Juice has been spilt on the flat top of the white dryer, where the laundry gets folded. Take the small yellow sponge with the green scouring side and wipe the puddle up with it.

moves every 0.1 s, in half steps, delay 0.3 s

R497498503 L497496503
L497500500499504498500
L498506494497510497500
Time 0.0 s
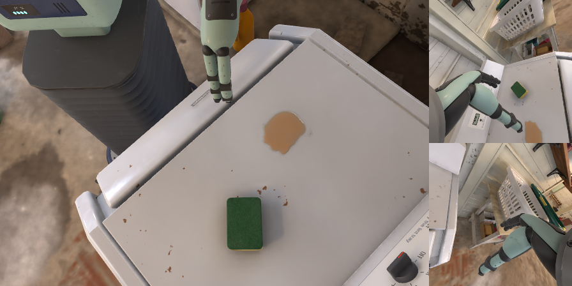C568 R392611289500600500496500400080t513490603i518589604m503590605e320562335 L491601317500600500504500600080t513510603i518411604m503410605e526603387

L497514487497518497500
L498522481496524495500
L499526477493530495500
L500528474492532494500
L500528474492532494500
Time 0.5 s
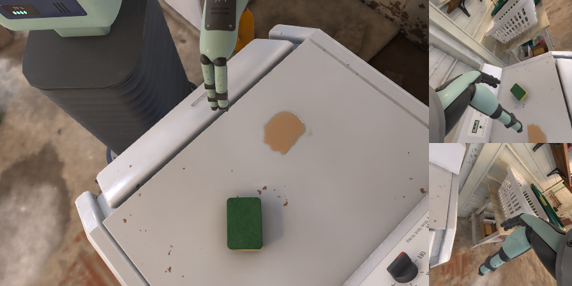C568 R391612289500600500496500400080t513490603i518589604m503590605e320562335 L491604315502600499514501599080t513510603i518411604m503410605e526604386

R497496503 L498528476493534495500
L497528474493534495500
L497528474492532494500
L498530476494532492500
L499528477494534492500
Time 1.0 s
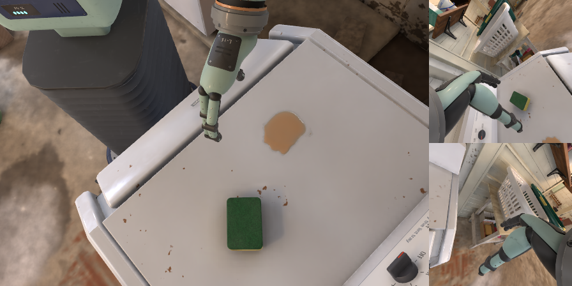C568 R391611289500600500496500400080t513490603i518589604m503590605e320562335 L491613307506599492544505589080t513510603i518411604m503410605e527610385

L499526477492534494500
L498528478493534495500
L499526480493534495500
L500526482492532494500
L499526483492532494500
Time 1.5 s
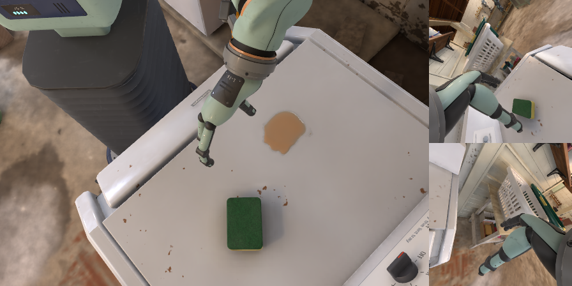C568 R391611289500600500496500400080t513490603i518589604m503590605e320562335 L491622299508598483571506571080t513510603i518411604m503410605e527613382

L497524484494532492500
L498534478494534492500
L500552469492534494500
L501564463493532495500
L499570462494532492500
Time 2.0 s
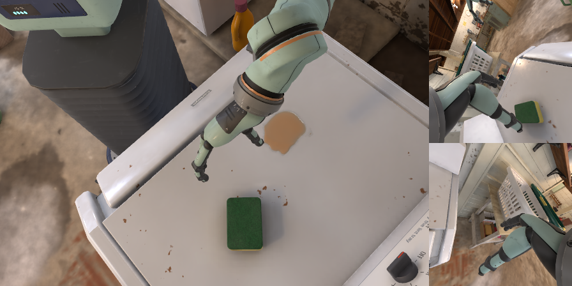C568 R391611289500600500496500400080t513490603i518589604m503590605e320562335 L491630293507597475589505545080t513510603i518411604m503410605e526616377

L500566466494532492500
L498558473493528495500
L499542483495520497500
L498526491496514495500
L497514497497508497500
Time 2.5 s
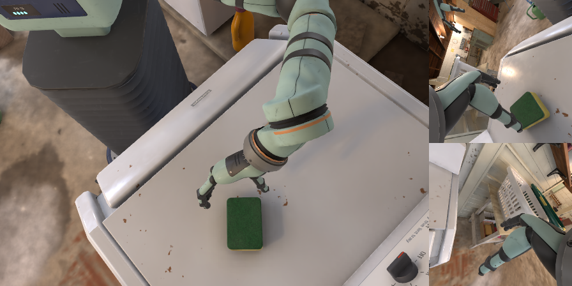C568 R392611289500600500496500400080t513490603i518589604m503590605e320562335 L492648282503595468599502514080t513510603i518411604m503410605e523627366

hold
hold
hold
hold
hold
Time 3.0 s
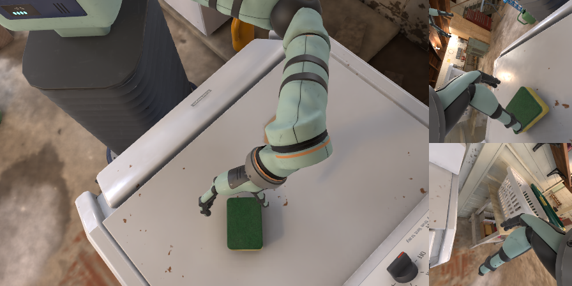C568 R391611289500600500496500400080t513490603i518589604m503590605e320562335 L491654280501594466600500505080t513510603i518411604m503410605e521633362

L498492504
hold
L498494504
hold
hold
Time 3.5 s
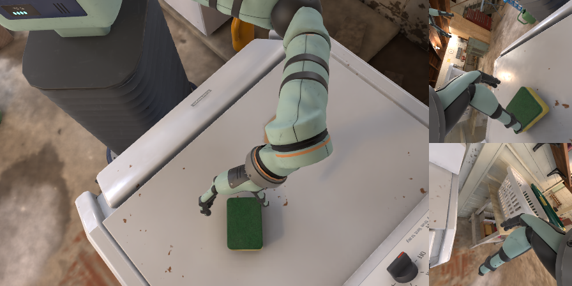C568 R391611289500600500496500400080t513490603i518589604m503590605e320562335 L491654280501594466600500505080t513510603i518411604m503410605e521633362

L504510492
L507524481
L508534478
L509540482
L505538491
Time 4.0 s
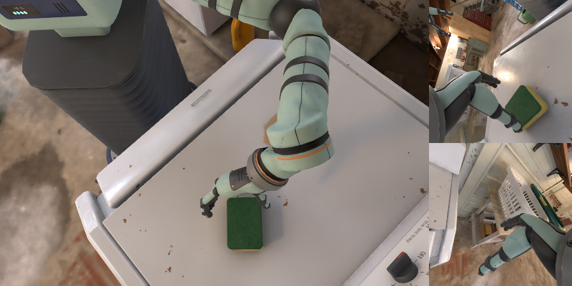C568 R391611289500600500496500400080t513490603i518589604m503590605e320562335 L492656279501594466600500505080t513510603i518411604m503410605e521633362

L500534497
L498530501
L498524501
L497512503
hold
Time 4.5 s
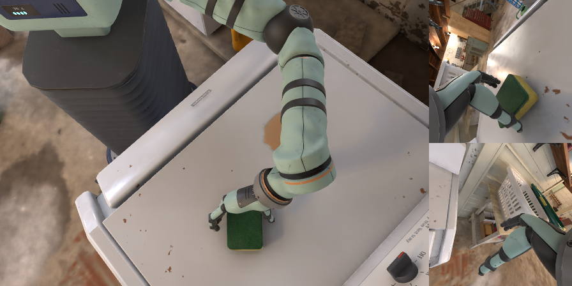C568 R391611289500600500496500400080t513490603i518589604m503590605e320562335 L494667275501594466600500505080t513510603i518411604m503410605e518639359

hold
hold
Lt500495501i500505501m500506500
L498496501t500489501i500511501m500511500
Lt500489501i500512501m500512500
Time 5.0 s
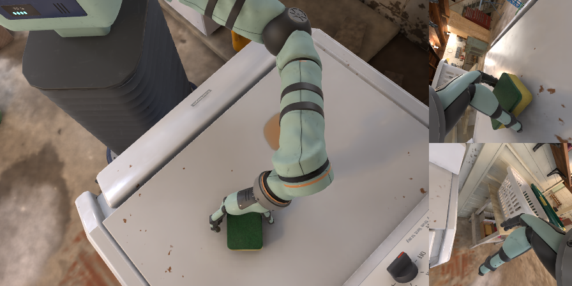C568 R391611289500600500496500400080t513490603i518589604m503590605e320562335 L494670275501594466600500505080t513510603i518411604m503410605e517642359

Lt500488500i500511500m500512500
Lt500489500i500511500m500512500
Lt500497500i500501500m500501500
Lt500490500i500505500m500503500
Lt500485499i500508499m500505499
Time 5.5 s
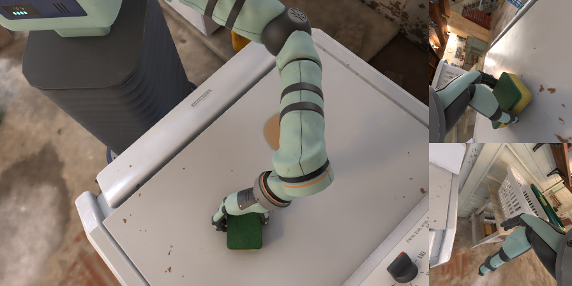C568 R391611289500600500496500400080t513490603i518589604m503590605e320562335 L494670275501594466600500505060t513498605i518425606m504425605e517641359

L499486506t500484499i500510499
L500470510t501486499i500509499m500506499
L504460520t501487498i500509499m500507499
L507460533i500509500m500507500
L511470554t500492499i500507500e519488544
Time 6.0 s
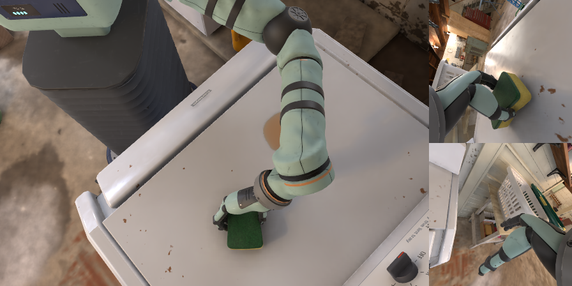C568 R391611289500600500496500400080t513490603i518589604m503590605e320562335 L494668275502594466600500505046t513489604i518431605m504429605e517641359

L516486573t500495500i500505500m500505500
L522498586t500496500i500503500
L524504595t500497500
L524504592t500497500i500502500m500503500
L521504582t500497500
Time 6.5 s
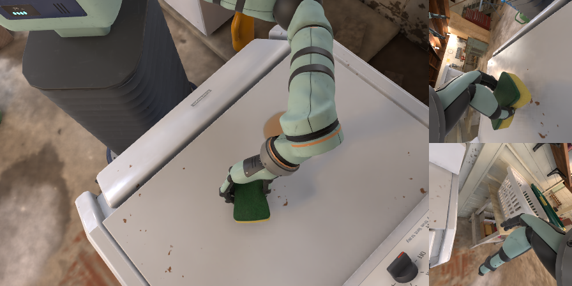C568 R391611289500600500496500400080t513490603i518589604m503590605e320562335 L498661288502594465600500505040t513487604i518435605m504433605e523636370

L515502565t500497500i500502500
L510502546i500502500
L505500527t500496500
Li500502500m500502500
Lt500496500
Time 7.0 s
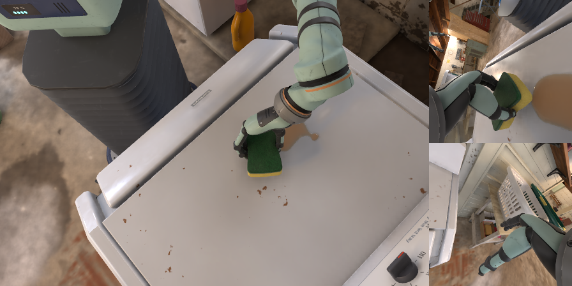C568 R391611289500600500496500400080t513490603i518589604m503590605e320562335 L504663309502594465600500505045t513490605i518433606m504432606e525637392

L500496503
Lt500493499i500504499m500504499
L499504508t500490499i500505499
L501518517i500505499m500505499
L505528522t500492499m500504499
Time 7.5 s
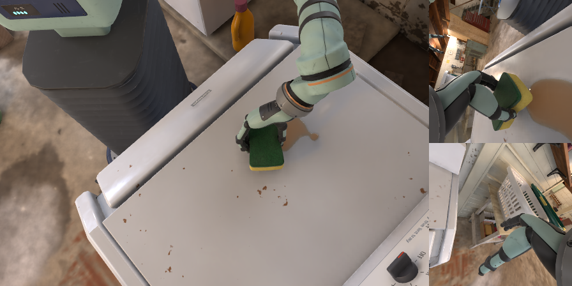C568 R391611289500600500496500400080t513490603i518589604m503590605e320562335 L505663311501594466600500505046t513491605i518433606m504432606e525637395

L513530523t500494500i500503500m500503499
L522522518t500495500i500502500
L535510510t500496500
L541500505t500496500i500502500
L544498503i500502500
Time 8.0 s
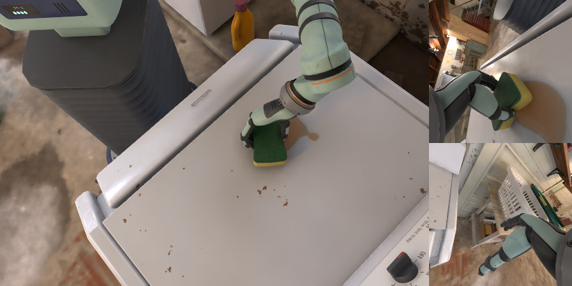C568 R391611289500600500496500400080t513490603i518589604m503590605e320562335 L507670316501594466600501505043t513490604i518434605m504433605e524641399

L545498501t500496500m500502500
L545498501t500496500
L545498501
L544498503t500494500i500503500m500504500
L542498504t500493500i500504500
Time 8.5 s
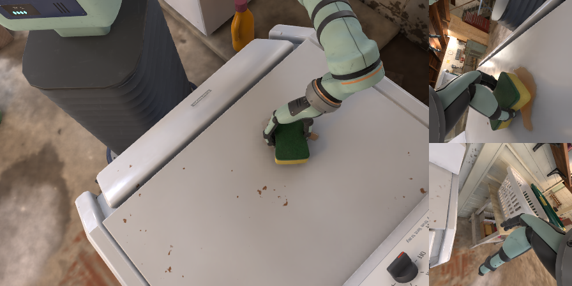C568 R391611289500600500496500400080t513490603i518589604m503590605e320562335 L519670316501594466600501505046t513491605i518433605m504432605e524640399

L540498511t500492499
L531498521500498497500m500504499
L515498537t500494499
L501498546t501496500
L491498546i500503500m500503500
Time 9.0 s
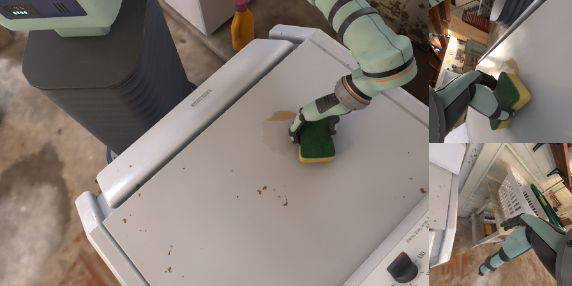C568 R391611289500600500496500400080t513490603i518589604m503590605e320562335 L531670317501594466600501505044t512489605i518433606m504432606e525637396

L480498535t501496500i500502500
L465498521
L455498509t500496500
L450498502e492518509
L450498502
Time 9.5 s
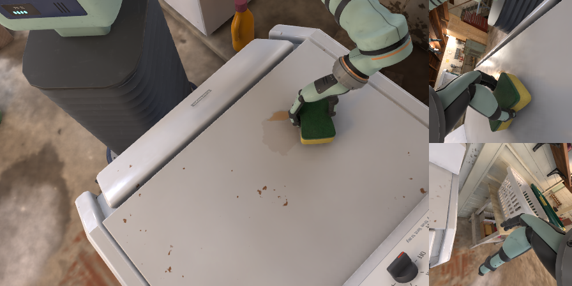C568 R391611289500600500496500400080t513490603i518589604m503590605e320562335 L530670327502594466600500506045t512491604i518433606m503432606e524638405

L452498501t500494500
L452498501t501492500i500503500
L452498501i500504499
L452496501m500503499
L452492498
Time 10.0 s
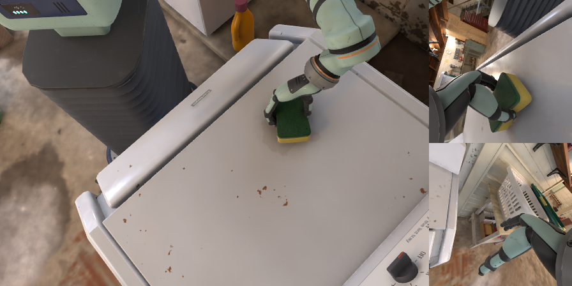C568 R391611289500600500496500400080t513490603i518589604m503590605e320562335 L517671328503594466600499506046t512492605i518433606m503433606e522641409

L461482488i500502500
L476466474t500494500m500502500
L481460456i500501500
L483470439t500495500
L481480427
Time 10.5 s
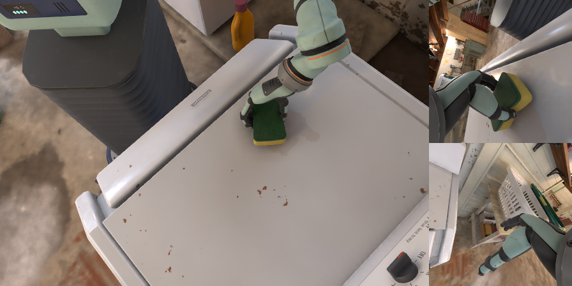C568 R391611289500600500495500400080t513490603i518589604m503590605e320562335 L506668326502594466600500506045t513491605i518434605m504433605e521642410

L479486418i500503500
L483488429t500490499i500505500m500504499
L486490449t500489499i500506500m500505499
L491492471t500489499
Lt500492499i500504499m500504499
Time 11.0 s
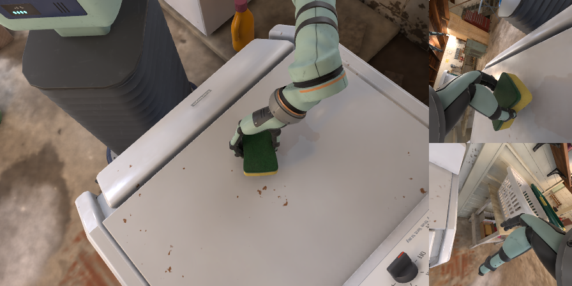C568 R392611289500600500496500400080t513490603i518589604m503590605e320562335 L501663307502594467600500505046t513491605i518433605m503432606e525636392

L498496501t500494500m500503500
Lt500496500i500502500
Lm500502500
Lt500496500i500502500
Li500502500
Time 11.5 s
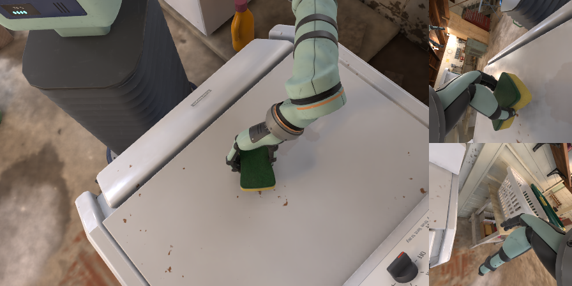C568 R391611289500600500496500400080t513490603i518589604m503590605e320562335 L500662301502594466600500506043t513489605i518434605m504433606e526634385

L496498501t500496500
hold
hold
Lt500494499i500503499
Lt500491499i500505499m500504499
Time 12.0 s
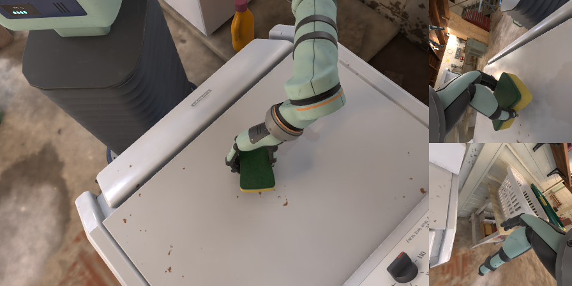C568 R391611289500600500496500400080t513490603i518589604m503590605e320562335 L500662301502594466600500506046t513491605i518433606m503432606e525635385

L497496500t500490499
L495496481t500492500
L488498458t500494500i500503500m500503499
L484500433t500495500
L481500417t500496499i500502500e481514414
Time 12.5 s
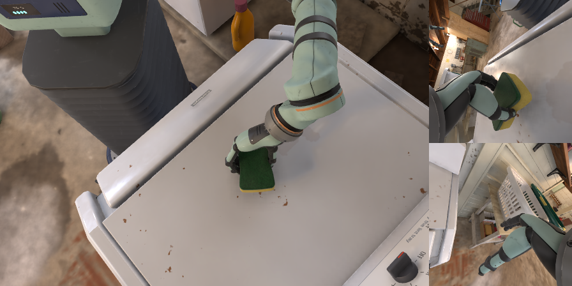C568 R391611289500600500496500400080t513490603i518589604m503590605e320562335 L500662300502594466600500506043t513489604i518434605m504433606e525635385

L481502420t500496500m500502500
L482504434i500502500
L487510456497500500500
L490516475
L494522487t500491499i500505499m500504499
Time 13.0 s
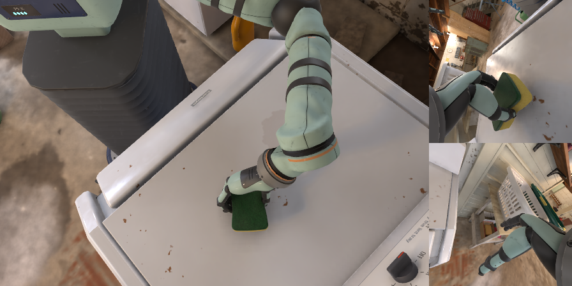C568 R391612289500600500496500400080t513490603i518589604m503590605e320562335 L495664281502594467600500505046t513491605i518433605m503432606e522636366

L496522495t500489499i500506499m500505499
L497512500t500489499
L498502501t500492499i500504500m500504499
Lt500494499i500503500
Lt500496500i500502500m500502500
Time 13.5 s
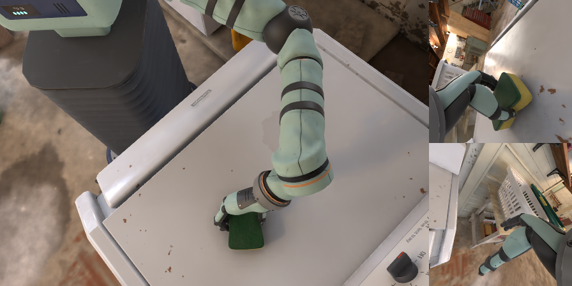C568 R391611289500600500496500400080t513490603i518589604m503590605e320562335 L494670275502594466600500505043t513489605i518434605m504433605e518640359

Li500502500
L498496501t500502501i500496501m500496501
L498494501t500512501i500486501m500486501
L497494503t500518499i500479499m500480500
L497494503t500516498i500483498m500482499
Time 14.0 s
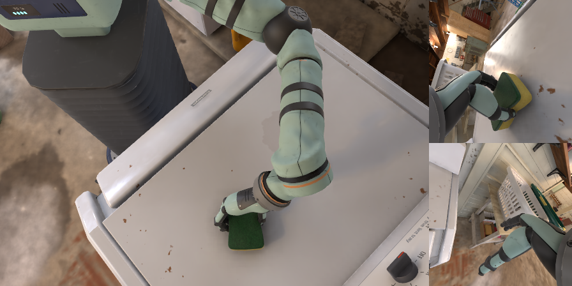C568 R391611289500600500496500400080t513490603i518589604m503590605e320562335 L494670275502594466600500505045t513491605i518433605m503432606e518641359

Lm500490499
L498490504t500504499m500497499
L496474508
L495456512
L491442520
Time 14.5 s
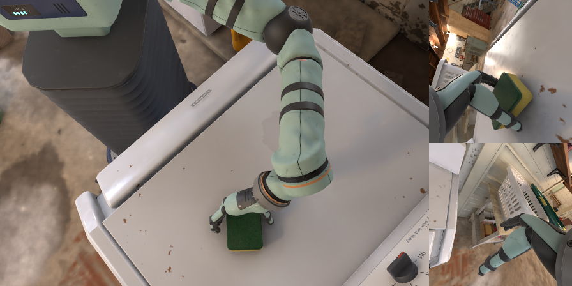C568 R391611289500600500496500400080t513490603i518589604m503590605e320562335 L494669275502594466600500505080t513510603i518411604m503410606e518641359

L486434530
L479430546
L473434561
L472440567
L473448561
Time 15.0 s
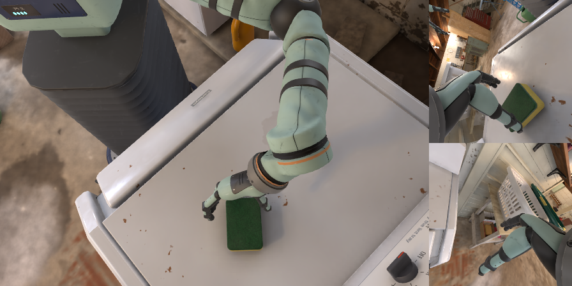C568 R391611289500600500496500400080t513490603i518589604m503590605e320562335 L492656280502594465600500506080t513511603i518411604m503411605e521634362

L479460546
L487474531
L493486516
hold
hold
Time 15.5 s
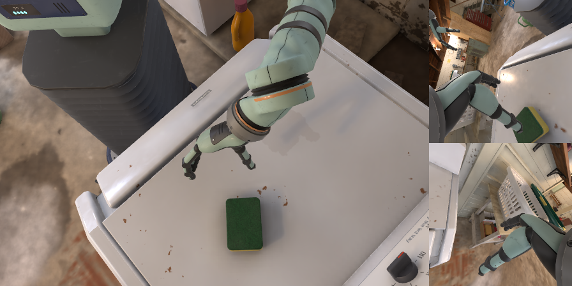C568 R391611289500600500495500400080t513490603i518589604m503590605e320562335 L486643295502594465600500506080t513511603i518411604m503411605e526624374

hold
hold
hold
hold
L500496503
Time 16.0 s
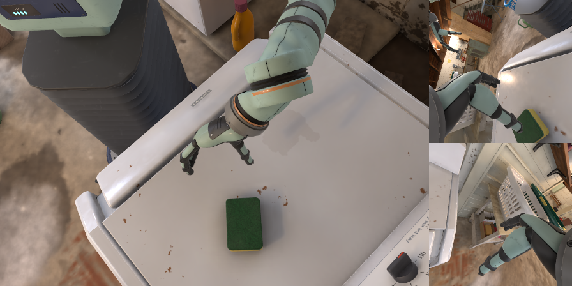C568 R391611289500600500496500400080t513490603i518589604m503590605e320562335 L485642296502594466600500505080t513511603i518411604m503411605e526623375

hold
L498496504
hold
hold
hold
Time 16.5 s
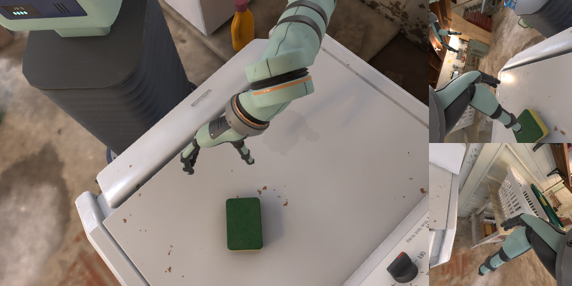C568 R391611289500600500496500400080t513490603i518589604m503590605e320562335 L486642296502594466600500505080t513511603i518411604m503411605e526623375

hold
hold
hold
hold
hold
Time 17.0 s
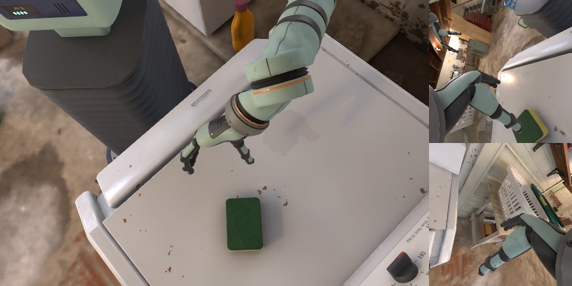C568 R391611289500600500496500400080t513490603i518589604m503590605e320562335 L485642296502594466600500505080t513511603i518411604m503411605e526623375

hold
hold
hold
hold
hold
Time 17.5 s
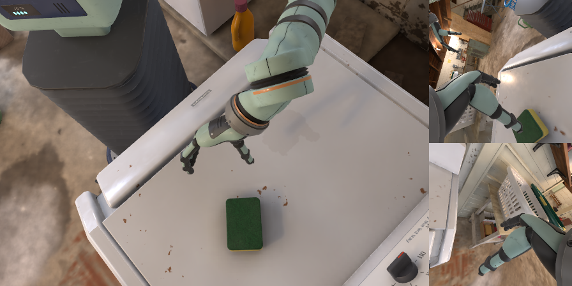C568 R391611289500600500496500400080t513490603i518589604m503590605e320562335 L485642296502594466600500505080t513511603i518411604m503411605e526623375

hold
hold
hold
hold
hold
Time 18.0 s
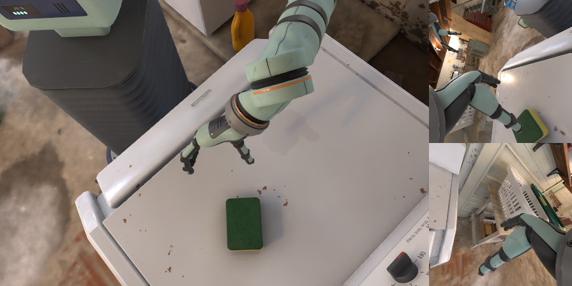C568 R391611289500600500496500400080t513490603i518589604m503590605e320562335 L485642296502594466600500505080t513511603i518411604m503411605e526623375

done
